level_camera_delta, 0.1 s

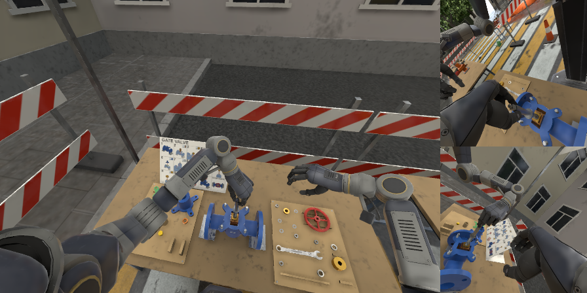R 270 517 321, -38 89 24, -75 -46 47, 40, tips 15 19 125, 21 74 126, 4 75 125, -12 75 122, -27 77 109. L 66 596 308, 0 100 0, -73 0 68, 2, tips 16 -35 124, 16 -60 125, 7 -44 63, -10 -41 57, -22 -41 51. Base. Camera 1641, 0 70 71, 100 0 0

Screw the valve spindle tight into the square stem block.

R500500500500500500499t500500500i500500500m500500500r500500500l500500500 L500501499500549500498t500480493i504520492m500499499r499499499l500500500 B500500500
